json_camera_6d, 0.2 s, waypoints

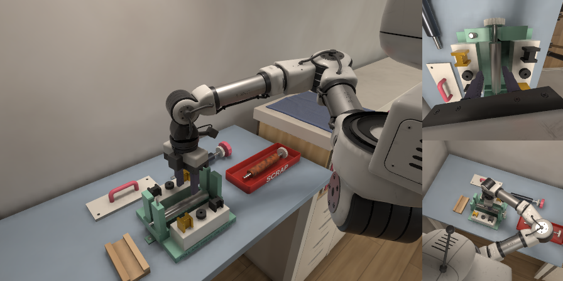R -63 119 691, 0 87 50, 78 31 -54, 42. Base. Camera 555, 0 -87 -50
{"arm": {"position": [-0.063, 0.119, 0.691], "rotation": [0.626, -0.390, 0.675, 0.780, 0.314, -0.542], "gripper": 0.042}, "base": [0.000, 0.000, 0.000]}

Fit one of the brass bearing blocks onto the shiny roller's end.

{"arm": {"position": [-0.069, 0.089, 0.698], "rotation": [0.255, -0.485, 0.837, 0.967, 0.129, -0.220], "gripper": 0.042}, "base": [0.000, 0.000, 0.000]}
